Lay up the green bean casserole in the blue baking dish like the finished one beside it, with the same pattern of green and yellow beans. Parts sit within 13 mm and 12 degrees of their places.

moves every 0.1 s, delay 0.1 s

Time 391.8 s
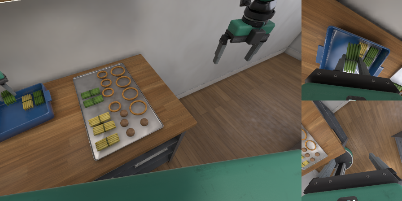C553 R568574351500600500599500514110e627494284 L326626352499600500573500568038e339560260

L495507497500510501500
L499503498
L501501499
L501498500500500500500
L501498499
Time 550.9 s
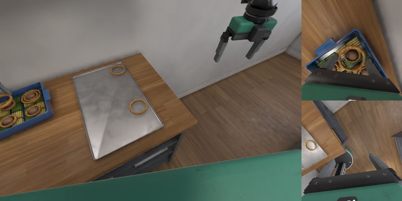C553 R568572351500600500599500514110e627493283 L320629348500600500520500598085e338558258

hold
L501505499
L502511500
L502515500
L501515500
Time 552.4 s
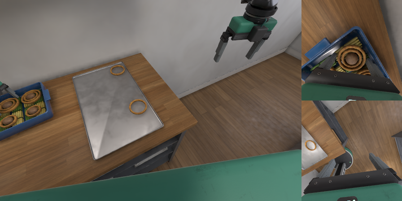C553 R568572351500600500599500514110e627493283 L320636348500600500520500598096e339560259

L520467499500500500507
Re499500502 L536475499e499490498
L550485500
L556493500
L557497500
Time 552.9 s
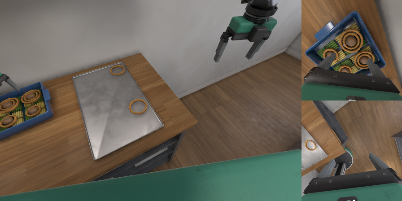C553 R568572351500600500599500514110e627493283 L335623348500600500520500598103e338556256

L557499500
L557499500e504499515
L557499500e505498517
L557499500500500500500e507499520
L557500499e508501522
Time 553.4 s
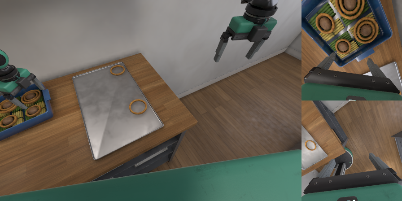C553 R568572351500600500599500514110e627493283 L368622349499600500520500598103e339556262

L557500499e510502525
L557499500e511500527
L557499500
L557499500
L557500499
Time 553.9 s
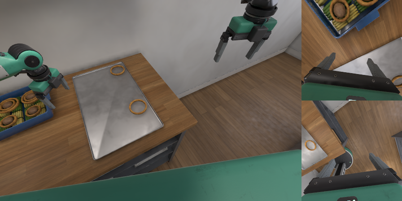C553 R568572351500600500599500514110e627493283 L395623349499600500520500598103e344556272

L556499500e520500534
L556499500e523499535
L556499500e526500536
L556500499e529503536
L556499499e532503536
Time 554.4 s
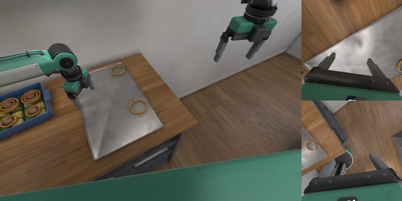C553 R568572351500600500599500514110e626493283 L425623349499600500520500598103e355556290

L557499499e534501535
L556499500
L556499500
L556501499
L554503499e543505528
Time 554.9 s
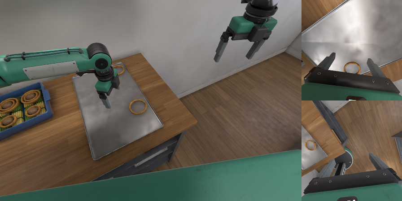C553 R568572351500600500599500514110e626493283 L459623349499600500520500598103e378558312

L547508499500500499500e540507523
L538513499e533510517
L524517499e521511510
L512516499
L504511499
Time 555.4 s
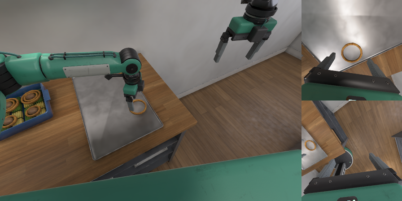C553 R568572351500600500599500514110e626493283 L478629349499600500520500598103e392561319

L500506499
hold
hold
hold
hold
hold
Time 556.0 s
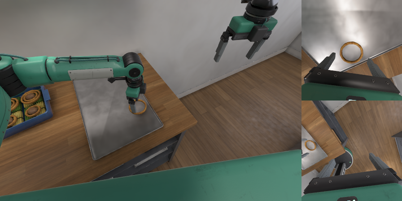C553 R568572351500600500599500514110e626493283 L480632350500600500520500598103e393563320

L497499499
hold
hold
hold
L500507498500499500497
L500515498
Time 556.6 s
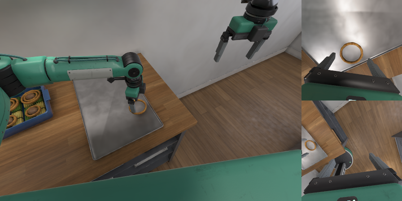C553 R568572351500600500599500514110e626493283 L479632350500600500520500598103e393564319

L500520498500500500497
L499519499
L499514499500500500497
L499509498
L500504498500500500497
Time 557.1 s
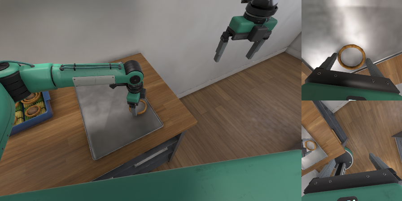C553 R568572351500600500599500514110e626493283 L479641349499600500519500598094e394569319

hold
L499499499500500500497
L499499499
L499499499500500499497
hold
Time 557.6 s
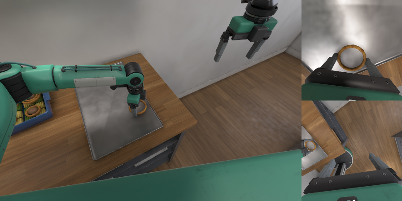C553 R568572351500600500599500514110e626493283 L479642349499600500519501598089e394569319

hold
hold
L500499499500500500497
L500498499500500500496
L499490499501500500508e500492501
L498479499
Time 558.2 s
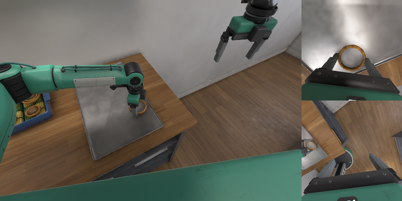C553 R568572351500600500599500514110e626493283 L479642349500600499519501598085e394569319

L495469499500500500508
L489464498
L475465497
L461472496e468481484
L452482496500500500500
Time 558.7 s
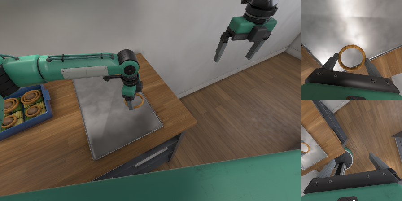C553 R568572351500600500599500514110e626493283 L472626349500600500519500598085e383559315

L448491495
L447497495
L447498495
L447499495e465497468
L447499495e468495468
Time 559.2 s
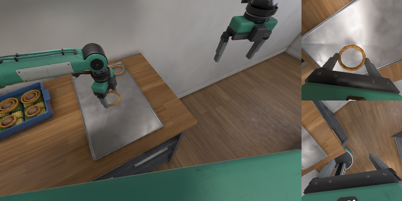C553 R568572351500600500599500514110e626493283 L445622347500600500519500598085e363557299

L447499495
L447499495
L448499496
L448500495
L447499495e480497467
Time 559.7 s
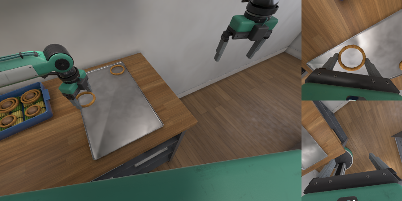C553 R568571351500600500599500514110e627493283 L419621345500600500519500598085e350556284

L447499495e483496468
L448499496e485498469
L448500495e487500471
L448499495
L448499495501500501500
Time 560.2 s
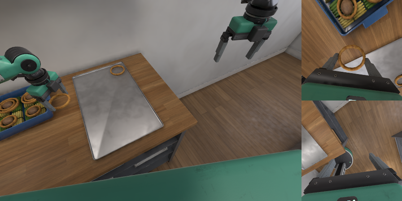C553 R568572351500600500599500514110e627493283 L391622343500600500519500598085e341555266

L448499495
L449500495
L454503496
L462506497
L474510498
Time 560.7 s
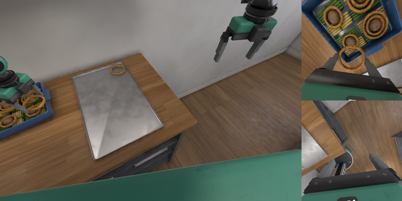C553 R568572352500600500599500514110e627493283 L364623341500600500519500598085e337556253

L484511498
L493508498e500499502
L499504499
hold
hold
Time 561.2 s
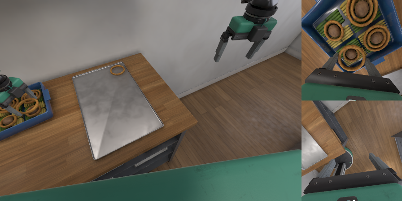C553 R568572352500600500599500514110e627493283 L356628340500600501519500598085e336557251

hold
hold
hold
L502499499
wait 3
L502506499
L502514498499500500500
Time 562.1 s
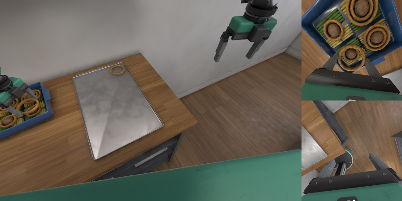C553 R568572352500600500599500514110e627493283 L356628340500600501519500598085e336557251

L501517498
L500516499
L500513499
L500508499501500500511
L501503499
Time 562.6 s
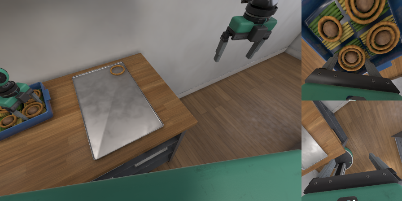C553 R568572351500600500599500514110e627493283 L356637340500600500519500598088e337559252

hold
hold
L500499499
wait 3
L501490499
L501481500
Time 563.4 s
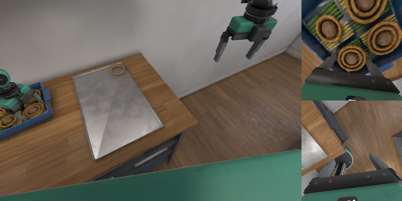C553 R568572352500600500599500514110e627493283 L356637340500600500519500598096e337559252

L504473502
L509469506500501500504
L519474516500508501500e505493521
L528482525500514501500e509493533
L533490530500517501500
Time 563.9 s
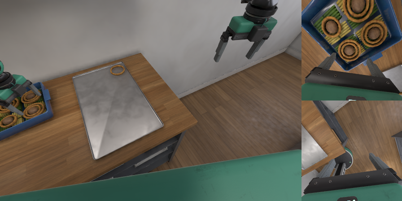C553 R568572352500600500599500514110e627493283 L360625344499600500524500597100e337557255

L534495530500518502500
L535498529501518502500
L535498530501518501500
L534499530501518501500
L535499530502518501500e520498536
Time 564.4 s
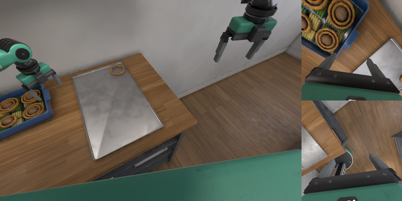C553 R568572351500600500599500514110e627493283 L378622360497600501554501584100e345556274

L535499530502518501500
L534498531502518501500
L534499530502518501500
L534499530502518501500
L534499530502518501500
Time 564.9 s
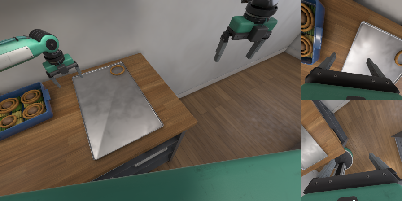C553 R568572351500600500599500514110e627493283 L398622378496600505581500559100e359556295

L534499530502518501500e530500530
L534499530502517500500e533498531
L534498530502517500500e535501530
L534499530502518501500
L533500530502518501500
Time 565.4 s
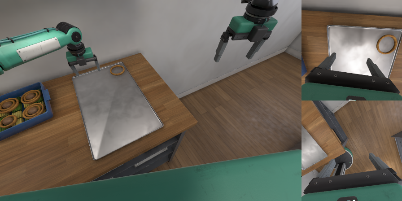C553 R568572351500600500599500514110e626493283 L415622394497600508595500532100e372556307

L533499530502518500500
L534499529502518500500
L534502529502518500500
L533504529503518500500
L527510524503517499500
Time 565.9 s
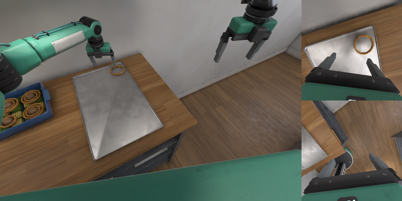C553 R568572351500600500599500514110e626493283 L435623412500599512600500495100e398561322

L521514518502517499500
L512516511502518500500
L506514505503517500500e514508504
L501510501502510499500
L499503499
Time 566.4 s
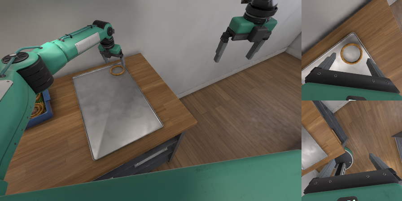C553 R568572351500600500599500514110e626493282 L443630419505599514594500467100e408565324

L499500498
hold
hold
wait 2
L498499498
hold
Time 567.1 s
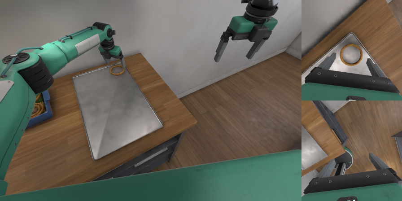C553 R568572351500600500599500514110e626493282 L443631420506599514593500464100e408565324

L498499498
hold
hold
L500507498500500501497
L501516498500500501497
L501521499
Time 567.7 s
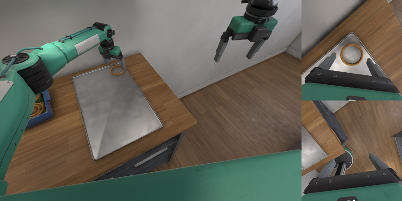C553 R568572351500600500599500514110e626493282 L443632420505599514593500464098e408566324

L500519499500500500497
L499514498
L499508498501500500497
L499504498
L499501498500500500497
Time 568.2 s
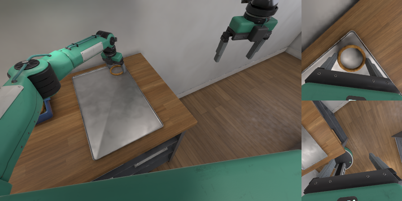C553 R568572351500600500599500514110e626493282 L443642420505599515593501464091e411571324

hold
hold
hold
L499499498500500499497
L499497498500500499496
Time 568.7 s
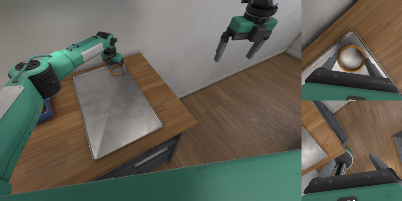C553 R568572351500600500599500514110e626493282 L443642420505599514593500464087e411571324

L499489498500500500508
L498478498500500500500
L495467495500500499508e489482499
L490462490
L478464481
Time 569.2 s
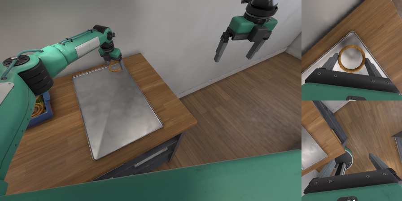C553 R568572351500600500599500514110e626493282 L441630418506599514593500464086e404564323

L467473472
L460483466
L458492463e449493473
L457498462e452495470
L457499463e457498470
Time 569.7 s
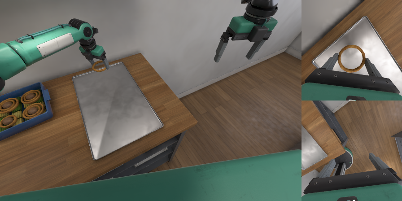C553 R568572351500600500599500514110e627493282 L424622403506599515593500464085e382559314

L457500463e460499468
L457500462
L457499463
L458499463
L458500463
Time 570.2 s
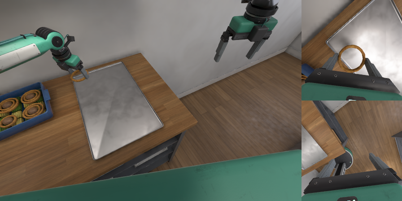C553 R568572351500600500599500514110e627493283 L401622384506599515593499464085e359558295

L458500463e473498461
L458499463e475497459
L458499463e478497460
L458500463
L458499463
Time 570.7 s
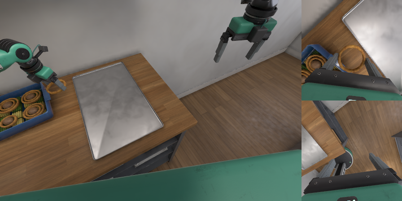C553 R568572351500600500599500514110e627493283 L378622364506599514593499464085e344557272

L458498463
L458499463
L459499463500500501500
L459499463
L459499464
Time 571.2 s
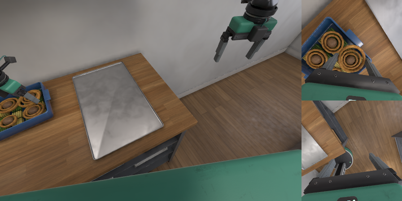C553 R568572351500600500599500514110e627493283 L356622345506599514593500464085e336557249

L459501464500500500500
L464503468
L469506472
L479510481
L488512488
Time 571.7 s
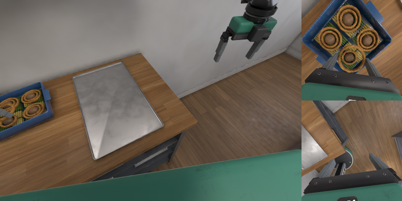C553 R568572352500600500599500514110e627493284 L336625328506599515593499464085e334557228

L495509494
L498504497
hold
L501499499
hold
hold
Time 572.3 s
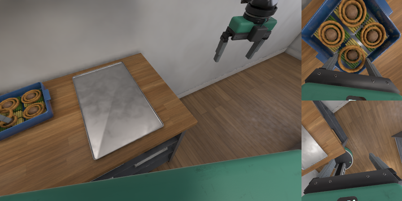C553 R568572352500600500599500514110e627493283 L334628327506599514593500464085e334557227

hold
hold
L502498500
L503498501
L502499500
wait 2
L502504499500497500500
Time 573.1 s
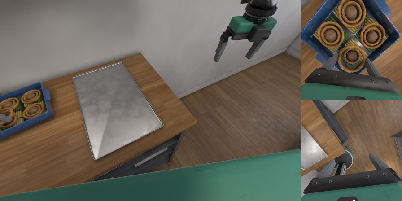C553 R568572352500600500599500514110e627493283 L335628327506599514593500464085e334557228

L503510498500495501500
L503515498501496501500
L501515499
L501512499
L501508499500500500510
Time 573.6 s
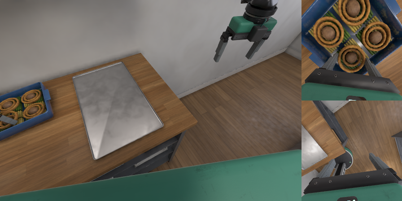C553 R568572352500600500599500514110e627493283 L335635327505599515595500469085e334558228

L501504499
hold
hold
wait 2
L500489500
L500478500
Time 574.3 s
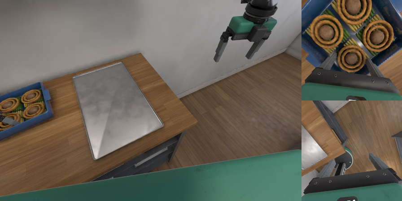C553 R568572352500600500599500514110e627493283 L335637327505599515595500469095e334558228

L500467498
L499460495500500500514
L494458486
L488460475
L482467464
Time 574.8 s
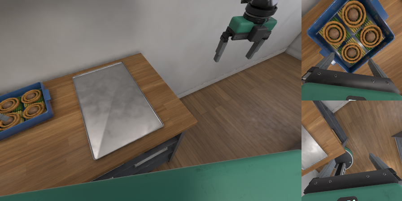C553 R568572352500600500599500514110e627493283 L334620324505599515595500469109e334556223

L479476457e505499464
Re499503502 L477483455e507502462
L477485455e507502464
L479487459e507501469
L482490464e508501474
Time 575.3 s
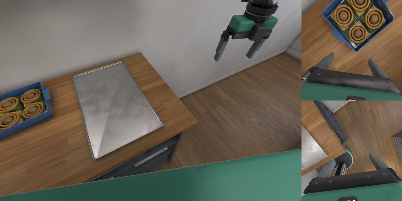C553 R568571352500600500599500514110e627494284 L321607301505599516595500469109e338555200

L486492472e507501482
L490494480e506501488
L494496487
L497497492
hold
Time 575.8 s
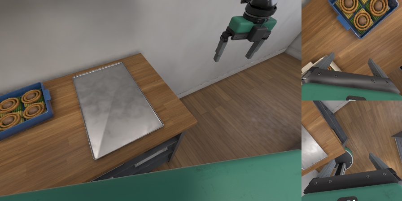C553 R568572352500600500599500514110e627494284 L315605289505599515595500469109e341556193

hold
hold
hold
L501499499
hold
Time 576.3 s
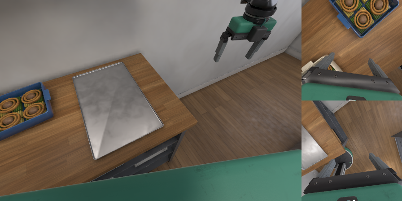C553 R568572352500600500599500514110e627494284 L315604289505599515595500469109e341556192

hold
hold
hold
hold
hold
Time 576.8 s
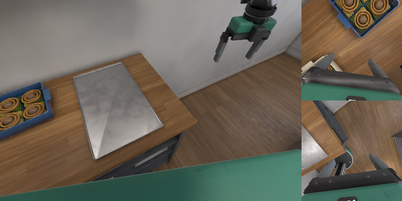C553 R568572352500600500599500514110e627494284 L315604289505599515595500469109e341556192

done
